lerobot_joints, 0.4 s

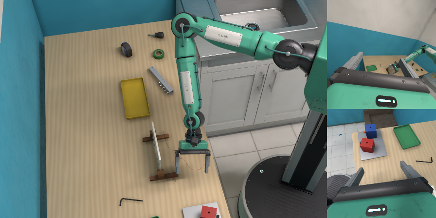R joints 47 93 -96 118 3 -11 -121, 431 -468 142, 63 24 -74, 49 -86 14, 110. L joints 54 25 -23 110 -84 61 -16, 581 35 624, 18 -98 -7, -98 -19 7, 110. Torso joints 797. Camera 1245 -203 1655, -55 -26 -79, -41 91 -2
{"right_j1.pos": 46.9, "right_j2.pos": 93.0, "right_j3.pos": -95.6, "right_j4.pos": 117.5, "right_j5.pos": 2.9, "right_j6.pos": -11.0, "right_j7.pos": -120.7, "right_grip.pos": 100, "left_j1.pos": 53.8, "left_j2.pos": 25.2, "left_j3.pos": -23.4, "left_j4.pos": 109.8, "left_j5.pos": -84.2, "left_j6.pos": 60.7, "left_j7.pos": -16.2, "left_grip.pos": 100, "t1.pos": 796.7}

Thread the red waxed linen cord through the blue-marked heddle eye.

{"right_j1.pos": 43.3, "right_j2.pos": 90.2, "right_j3.pos": -97.2, "right_j4.pos": 117.5, "right_j5.pos": 13.0, "right_j6.pos": -24.4, "right_j7.pos": -131.1, "right_grip.pos": 100, "left_j1.pos": 53.8, "left_j2.pos": 25.2, "left_j3.pos": -23.4, "left_j4.pos": 109.8, "left_j5.pos": -84.2, "left_j6.pos": 60.7, "left_j7.pos": -16.2, "left_grip.pos": 100, "t1.pos": 797.0}
